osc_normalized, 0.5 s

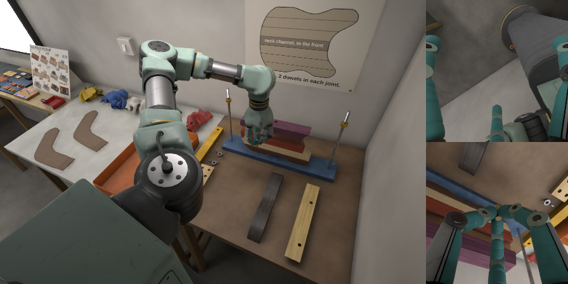R 115 -633 196, 0 1 -100, 99 16 0, 4, tips 0 -9 146, 9 5 146, -9 6 146. L 340 176 532, 0 0 -100, 0 -100 0, 142, tips 0 82 147, 71 -41 147, -71 -41 147. Base. Camera -165 -105 787, 49 -52 -70, -80 -59 -11

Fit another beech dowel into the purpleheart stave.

[-0.034, -0.620, 0.236, -0.001, 0.005, 0.001, 1.00, 0.000, 0.000, 0.000, 0.000, 0.000, 0.000, 0.000, 0.000, 0.000, 0.000, 0.000, 0.000, 0.000, 0.000, 0.000, -1.00, 0.000, 0.000, 0.000, 0.000, 0.000, 0.000, 0.000, 0.000, 0.000, 0.000, 0.000, 0.000]
